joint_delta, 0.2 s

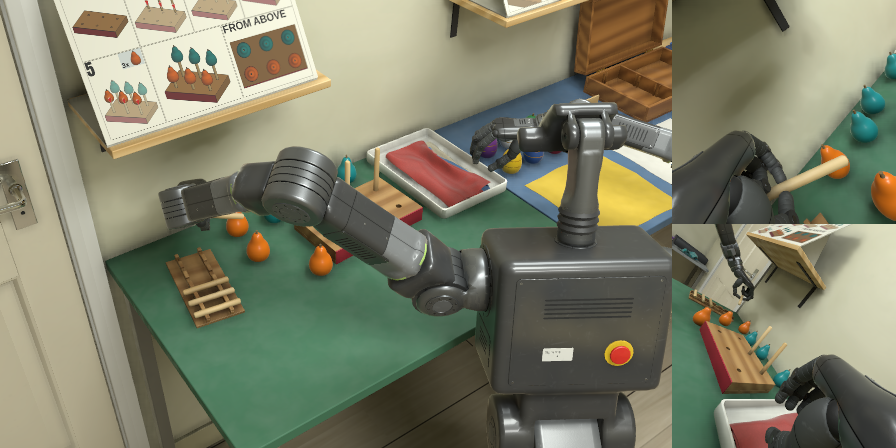R joints 112 34 -86 96 130 -36 -38, 542 55 127, 6 49 -87, 10 86 50, 26, tips 15 26 125, 21 67 126, 4 68 125, -12 68 122, -27 69 109. L joints 27 138 -66 91 42 40 85, 375 661 114, 31 -4 -95, -94 -13 -31, 2, tips 18 -34 106, 18 -57 108, 7 -44 67, -10 -41 60, -21 -40 55. Torso joints 108. Base. Camera -870 431 1083, 78 -2 -62, -3 -100 0

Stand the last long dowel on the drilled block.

R500500500500500500500501t500500500i500501500m500500500r500500500l500500500 L550501508535490479428498t500499499i500503499m500500500r500500500l500500500 B500500500
